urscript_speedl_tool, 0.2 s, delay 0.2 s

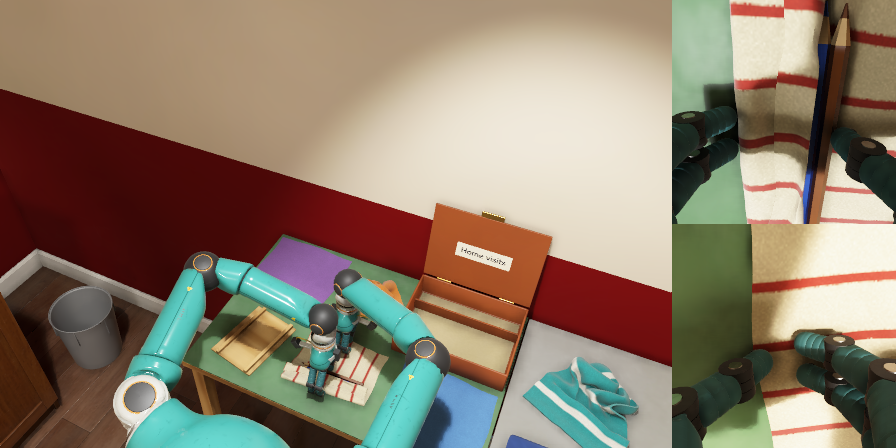R 35 1319 1002, 0 100 0, -43 0 -90, 14, tips 0 -16 146, 12 15 147, -12 16 147. L -24 1315 886, 1 100 0, 40 0 92, 60, tips 0 39 146, 12 -38 146, -12 -38 146. Base. Camera 1336, 0 66 75, 100 0 0

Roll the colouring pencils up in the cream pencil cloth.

speedl(in_tool([0.000, 0.000, 0.000, 0.00, 0.00, 0.00]), a=5) # right
rq_move(223) # right
set_thumb([0.000, 0.000, 0.000]) # right
set_index([0.000, 0.000, 0.000]) # right
set_middle([0.000, 0.000, 0.000]) # right
speedl(in_tool([0.000, -0.002, 0.008, 0.00, 0.00, 0.00]), a=5) # left
rq_move(144) # left
set_thumb([0.000, -0.019, 0.000]) # left
set_index([0.000, 0.000, 0.000]) # left
set_middle([0.000, -0.005, 0.000]) # left
set_base([0.000, 0.000, 0.00])
